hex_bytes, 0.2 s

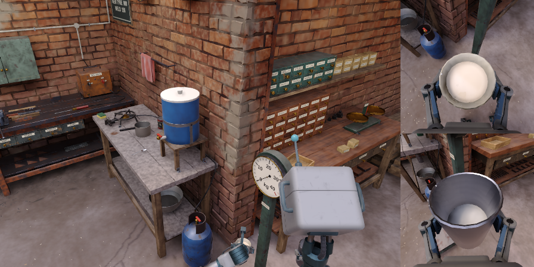R 496 1150 929, -6 38 92, 100 -1 7, 77. L 204 1165 968, 22 66 72, 96 0 -29, 71. Base. Camera 1313, 0 48 88, 100 1 0

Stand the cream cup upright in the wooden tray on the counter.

8027F68018008008004BC7FE7F68007FB8027FA51484C709816
